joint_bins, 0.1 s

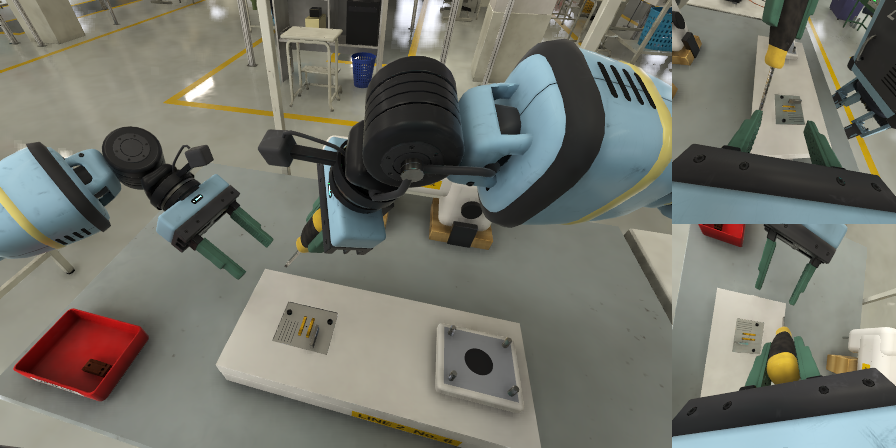R joints 115 19 -83 111 -100 73 -11, 440 61 237, 27 41 -87, 91 19 37, 29. L joints 85 52 -66 94 129 -78 105, 452 166 165, -29 -78 -56, -94 35 1, 59. Torso joints 460. Base. Head 6 45. Camera 162 8 529, 71 7 -70, 10 -99 0

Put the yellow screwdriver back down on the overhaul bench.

126 136 124 135 120 116 99 1 140 117 128 122 126 119 136 136 128 128 128 128 128 128
